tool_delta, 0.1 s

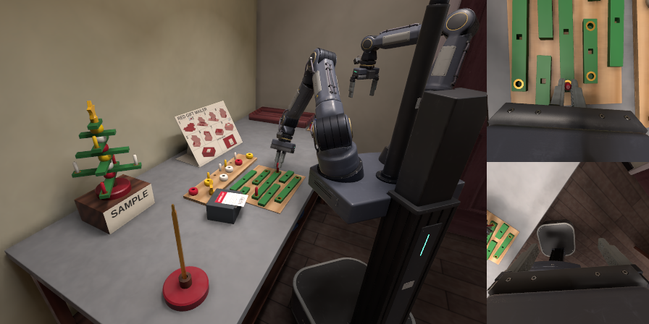R 572 280 1268, 0 100 0, 96 0 28, 110. L 166 596 1135, -25 90 -35, -81 0 58, 11. Base. Camera 656, -1 45 89, 100 1 0

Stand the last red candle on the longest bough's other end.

L496500509500500500489 B500500500
